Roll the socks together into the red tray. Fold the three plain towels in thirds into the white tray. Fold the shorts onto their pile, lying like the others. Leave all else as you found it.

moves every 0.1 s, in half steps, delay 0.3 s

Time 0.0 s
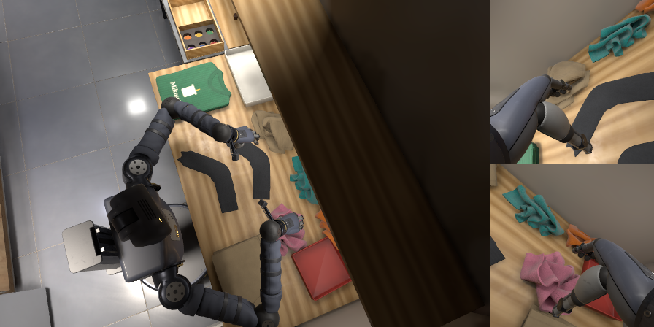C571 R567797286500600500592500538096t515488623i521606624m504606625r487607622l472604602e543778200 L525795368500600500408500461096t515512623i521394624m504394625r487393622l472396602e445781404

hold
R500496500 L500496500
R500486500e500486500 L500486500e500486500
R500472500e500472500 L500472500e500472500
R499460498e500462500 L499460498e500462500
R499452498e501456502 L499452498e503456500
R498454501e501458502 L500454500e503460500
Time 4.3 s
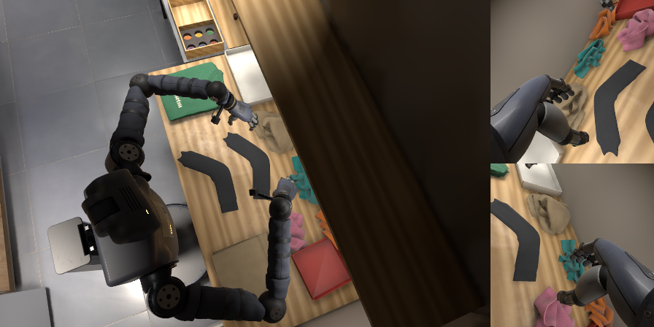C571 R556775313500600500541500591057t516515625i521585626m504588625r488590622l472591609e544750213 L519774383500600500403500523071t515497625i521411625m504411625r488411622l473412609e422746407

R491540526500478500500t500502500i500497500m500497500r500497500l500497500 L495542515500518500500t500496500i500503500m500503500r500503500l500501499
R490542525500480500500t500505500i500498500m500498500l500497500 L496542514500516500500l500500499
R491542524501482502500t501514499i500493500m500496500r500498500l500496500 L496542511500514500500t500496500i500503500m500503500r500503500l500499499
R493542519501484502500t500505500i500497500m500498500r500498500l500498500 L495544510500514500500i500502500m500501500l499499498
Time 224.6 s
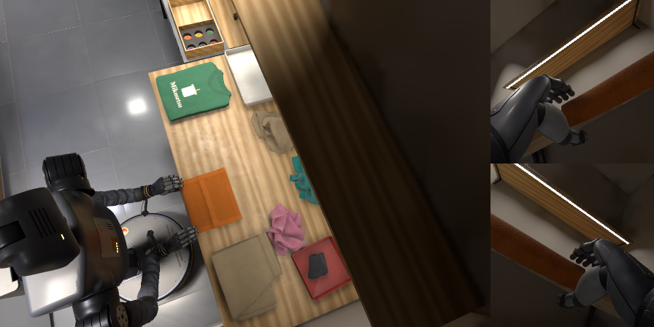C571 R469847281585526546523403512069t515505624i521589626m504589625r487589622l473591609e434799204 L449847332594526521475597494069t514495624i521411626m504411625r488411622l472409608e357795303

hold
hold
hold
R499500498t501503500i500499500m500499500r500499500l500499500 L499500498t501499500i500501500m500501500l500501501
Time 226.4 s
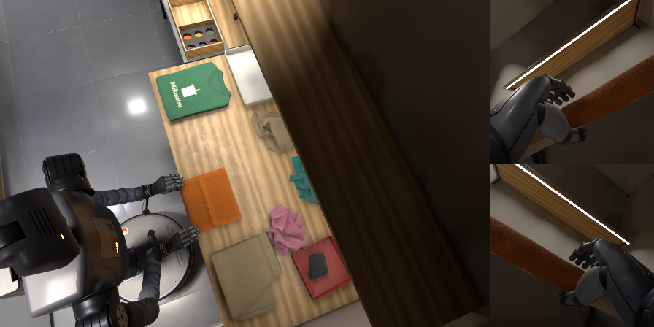C571 R469845281585526546523403512059t515510624i521585626m504585626r488583622l473585609e435799203 L450845333594526521475597494060t515490624i521415625m504415625r487416622l472414609e357795303

R497498500t500497500i500499500l500502500 L497498500t499500500i500501500m500501500r500501500l500500499
R497496500m500499500r500501500 L497498500t500501500m500501500r500499500l500499500e492498512
Ri500500499r500498500l500498500 L497496500t500502500i500501500m500501500l500498500e489498518
R499498498t500506500i500498500m500498500r500494500l500494500 Li500501500e491498514
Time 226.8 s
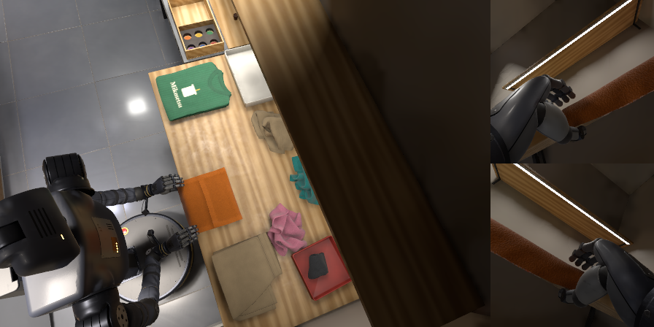C571 R469844281585526546523403512055t515513624i521584626m504583625r488581621l472584609e435799202 L450844333594526521475597495054t515487624i521418625m504418625r487419622l472417609e356795303

R499498498t500501500i500499500m500499500r500497500l500497500 L499498498t500499500r500502500l500503500
R497496497t500506499i500496500m500498499r500496500l500496500 L497498500m500501500r500501500l500501500e492498509
Rt500501500i500499500m500499500r500500499l500500499 L497496500r500503500l500502500e492498512
R497498500t500499500i500499500m500499500r500502500l500502500 L497496500t500494500i500503500m500502500r500505499l500505500
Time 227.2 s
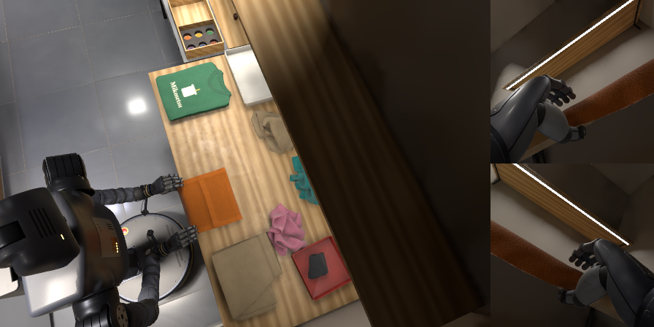C571 R469844281585526546523403512055t515512624i521582625m504582625r488581622l473583609e435799201 L449844332594526521475597494053t515487624i521419625m504419626r487418622l472417609e354794305

R497496500t500499500m500501500r500501500l500501500 Lt500498500m500503500r500502499l500501500
R497496500t500505500i500497500m500499500r500496500l500496500 L497498497t501490499i500506499m500504499r500504500l500504500
R499498498t500502500m500497500r500498500l500498500 L497498497t500499500i500502500m500503500r500500501l500499500e494498508
R497498500t501511499i500494500r500496500l500497500 L497498497t500493499i500504500m500502500r500505500l500505500
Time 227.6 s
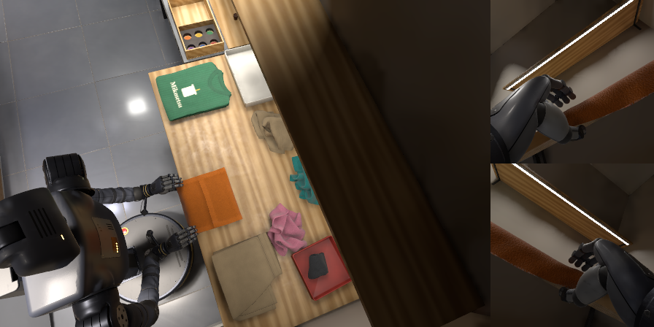C571 R468843281585526546523403512049t515516624i521579625m504580625r488578621l473580609e435799201 L449843332594526521475597495050t515485624i521420625m504420626r487422622l472420609e353794307

R496498498t500501500i500497500m500497500r500499500l500499500 L497498500t499502500i500499500m500499500r500501500l500501500
Rt500505500i500497500r500496500l500495500 L497498500t500496500i500502500m500501500r500505500l500505500
R499498498t501514497i500492499m500495499r500495500l500495500 L497496500t500501500m500503500r500500499l501500500e492498509
R497496500t500501500i500499500m500499500r500497500l500497500 L496496498t500494500i500504500m500502500r500503500l500503500
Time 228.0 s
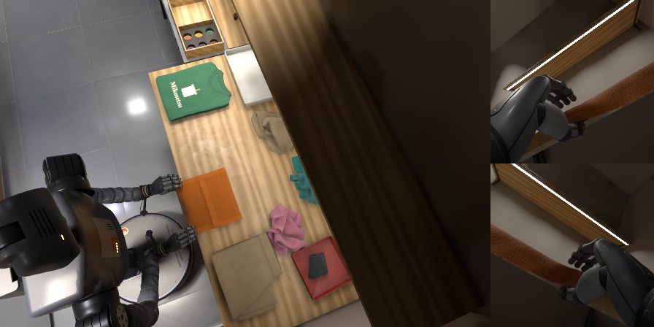C571 R467843280585526546523403512042t515520624i521576625m504578625r488576621l473578609e435799200 L448843332594526521475597495040t515480624i521425625m504424625r488425622l472422609e352793308

Rt500507498i500495499m500496499r500496500l500496500 Lt500500501i500502500m500503500r499500500l500501500
R496498498t499492502i500502501m500498501r500501500l500501500 L497498500t500494499i500503499r500504500l500504500
R497498497t499496501i500500501m500497500r499500500l499500500 L499498498t501485496i500508499m500505499r500504500l500504500e495498510
R497498497t500499500i500500501m500501500r500497500l500497500 L497498497t500498500i500500501m500501500l500503500
